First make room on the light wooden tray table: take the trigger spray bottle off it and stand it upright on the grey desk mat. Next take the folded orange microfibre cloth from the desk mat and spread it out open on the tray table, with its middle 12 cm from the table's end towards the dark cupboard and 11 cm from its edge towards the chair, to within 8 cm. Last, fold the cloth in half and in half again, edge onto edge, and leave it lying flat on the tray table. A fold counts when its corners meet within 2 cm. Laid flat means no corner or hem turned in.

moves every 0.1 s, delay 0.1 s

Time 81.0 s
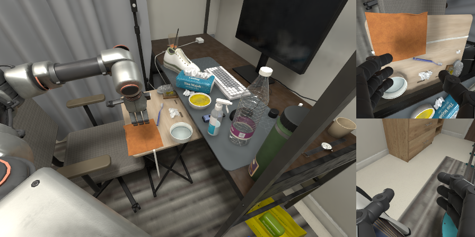C544 R576656158444541428418486555070t500455645i523543646m500543646r477543646e643566157 L464612377493591542478458588074t500547645i523455647m500455647r477455647e387557335 E528545

L526499505500503500500 B494505517
L527501506500504500500 B494505518
L530501506501504500500 B494506519
L532500505501504500500 B494507520
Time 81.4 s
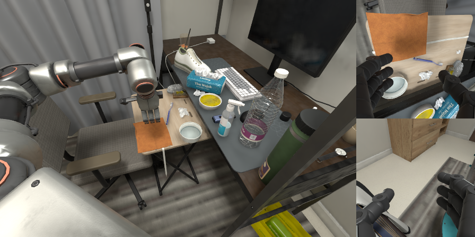C544 R576656158444541428418486555070t500455645i523543646m500543646r477543646e643566157 L476611380495591542483458589074t500547645i523455647m500455647r477455647e396560342 E528545

L532499504500504499500 B494507521
L533500504500505499500 B493507522
L535500504500505500500 B493507522
L536500502500505500500e532501513 B493508523
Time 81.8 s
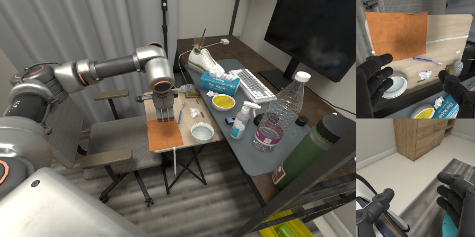C544 R576656158444541428418486555070t500455645i523543646m500543646r477543646e643566156 L490611382498591542488458590074t500547645i523455647m500455647r477455647e408563349 E528545

L537500502500505500500 B493508523
L538500502500505500500 B493508524
L538500500500505500500 B494508524
L539500499501505499500 B494509524
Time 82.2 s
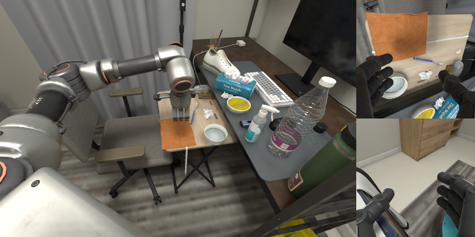C544 R576656158444541428418486555070t500455645i523543646m500543646r477543646e643566156 L507612383501591542495458591074t500547645i523455647m500455647r477455647e423564355 E528545

L539501498501505499500 B493509524
L539500497500505500500 B493509525
L539499496500505500500 B494510525
L539500496500505499500 B494510525
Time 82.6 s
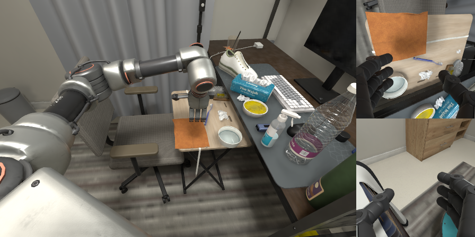C544 R576656158444541428418486555070t500455645i523543646m500543646r477543646e643566156 L524612382504591542502458591074t500547645i523455647m500455647r477455647e439565358 E528545

L539500495500505499500 B493509525
L538499493501505500500 B494509524
L537499492501505500500 B495510524
L537501493500505500500 B495509523
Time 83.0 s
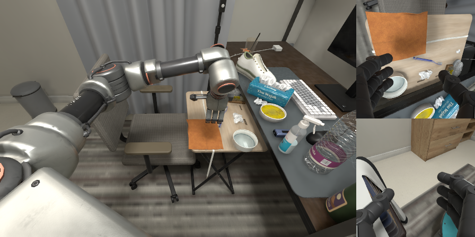C544 R576656158444541428418486555070t500455645i523543646m500543646r477543646e643566156 L541611380507590542509457590074t500547645i523455647m500455647r477455647e454566358 E528545

L536501492500505500500 B495509523
L535500490500505500500 B495509523
L533499490500504499500 B495509522
L532499490500504499500 B496509521
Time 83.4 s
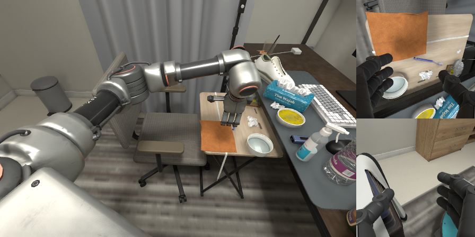C544 R575656158444541428418486555070t500455645i523543646m500543646r477543646e642566156 L556612376510591541515458590074t500547645i523455647m500455647r477455647e468565356 E528545

L531500490500504500500 B497509520
L530501490500504500500 B497508520
L528500490501504499500 B496507519
L526499489501504499500 B497507518
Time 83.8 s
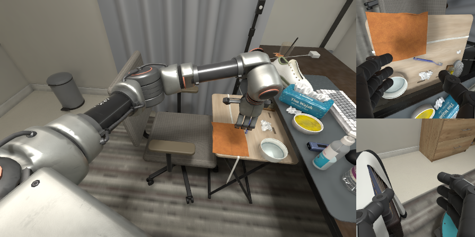C544 R576656158444541428418486555070t500455645i523543646m500543646r477543646e642566156 L570612372512591540520458589074t500547645i523455647m500455647r477455647e480565352 E528545

L524499489500504500500 B498507516
L523501491500503500500 B498507515
L521501491500503500500 B498506515
L519500491500503500500 B498506514
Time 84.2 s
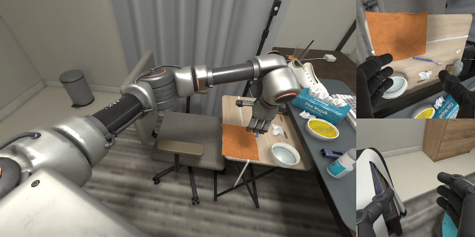C544 R575656158444541428418486555070t500455645i523543646m500543646r477543646e642566156 L580612367515591540525458587074t500547645i523455647m500455647r477455647e489564348 E528545

L517499491 B498505512
L515500492500502499500 B498504510
L513500493500502499500 B499504509
L512500494500502500500 B499504508
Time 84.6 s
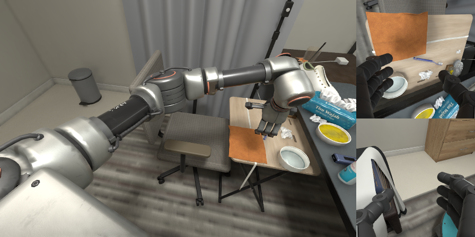C544 R576656158444541428418486555070t500455645i523543646m500543646r477543646e643566157 L588612364516591539528458586074t500547645i523455647m500455647r477455647e495564345 E528545

L510500496 B499503507
L507499496500501500500 B500502506
L505499497 B500501504
L503500499
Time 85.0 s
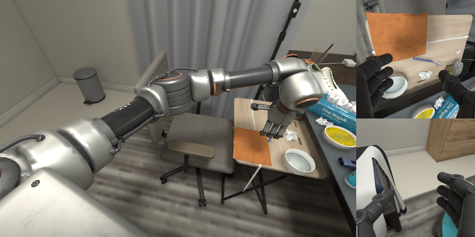C544 R576656158444541428418486555070t500455645i523543646m500543646r477543646e643566157 L592612362517591539529458586074t500547645i523455647m500455647r477455647e499563343 E528545

L502500499 B500501501
L501500499
hold
hold
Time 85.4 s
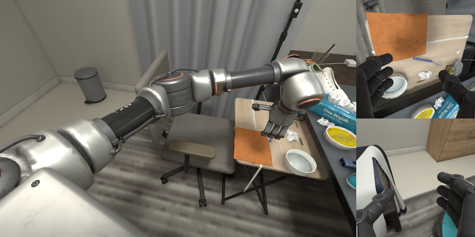C544 R576656158444541428418486555070t500455645i523543646m500543646r477543646e643566157 L592612362517591539529458586074t500547645i523455647m500455647r477455647e499563342 E528545

hold
hold
R500502503501500499500
R499508509502501496500
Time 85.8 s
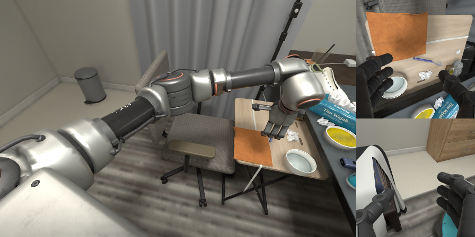C544 R576656158444541428418486555070t500455645i523543646m500543646r477543646e642566157 L592612362517591539529458586074t500547645i523455647m500455647r477455647e499563342 E528545

R499517519504502492500
R499525531506503488500
R499530544509506483500
R500533557511509479500e475541488
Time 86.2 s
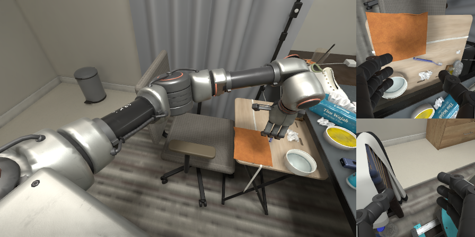C544 R575665169448554434419493558070t500455645i523543646m500543646r477543646e639573154 L592612362517591539529458586074t500547645i523455647m500455647r477455647e499563342 E528545

R502533569513513476500e469549491
R504529579514517474500e466553496
R507521586515522474500e463554503
R510511588516526475500e461553509
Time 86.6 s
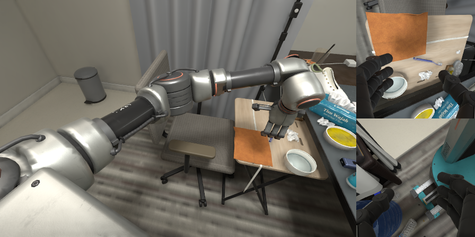C544 R576679200461581456433508574070t500455645i523543646m500543646r477543646e626594151 L592612362517591539529458586074t500547645i523455647m500455647r477455647e499563342 E528545

R512502586516528476500e461551515
R513494580515529479500e462547520
R513487570514529483500e465540522
R512485557512526487500e469532521
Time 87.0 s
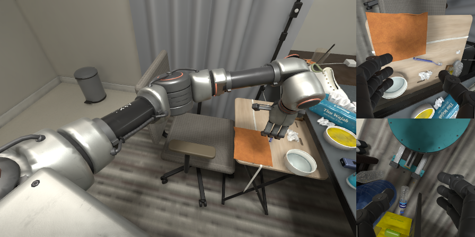C544 R582679237479597489472505596070t500455645i523543646m500543646r477543646e610616158 L592612362517591539529458586074t500547645i523455647m500455647r477455647e499563342 E528545

R510485544510522490500e475524519
R507488530508516494500e483515514
R504493516504509497500e490508507
R502497506502503498500
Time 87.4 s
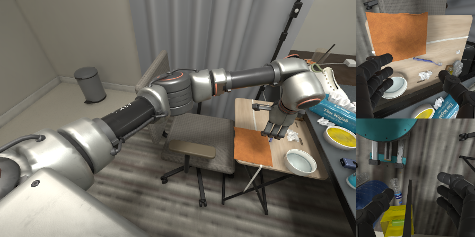C544 R586673254490599506501494600070t500455645i523543646m500543646r477543646e599627166 L592612362517591539529458586074t500547645i523455647m500455647r477455647e499563342 E528545

hold
hold
R500500500500501500500 L499501500i500501500m500501500r500501500
R501498505500508501500t500499500i500501500m500501500r500501500 L493506498502500500500t500498500
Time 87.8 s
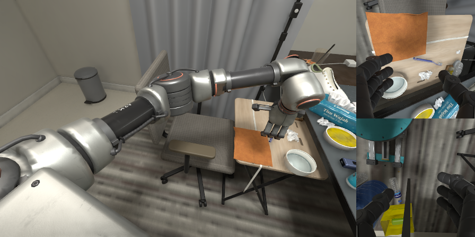C544 R586673255491599507503493600070t500455645i523543646m500543646r477543646e598628167 L592612362517591539529458586074t500547645i523455647m500455647r477455647e499563342 E528545

R502496511501517501500 L486512495504500499500t500494500i500503500m500503500r500503500
R502493517502526501500 L481515494505500499500t500498500i500501500m500501500r500501500
R503491521502532501500 L480517494505500499500t500494500i500503500m500503500r500503500
R504490523502536502500 L480517494505500499500t500501500i500499500m500499500r500500499
